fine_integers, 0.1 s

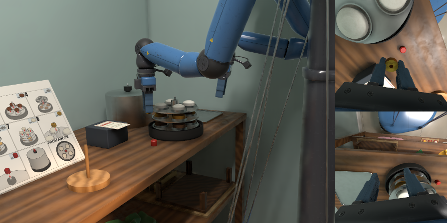R 232 -215 163, 17 0 -99, 0 100 0, 57. L 479 -24 133, 0 1 -100, -51 86 0, 27. Base. Camera 55 1144 398, 28 -94 -22, -96 -28 -4
23246,-21516,16287,-6,29738,30,5726,47937,-2373,13306,-8367,30241,81,2727,0,0,0

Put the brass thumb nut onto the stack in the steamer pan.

23234,-21517,16290,-7,29734,34,5726,46547,-5356,15279,-13270,28504,-15,0,-3,8,1
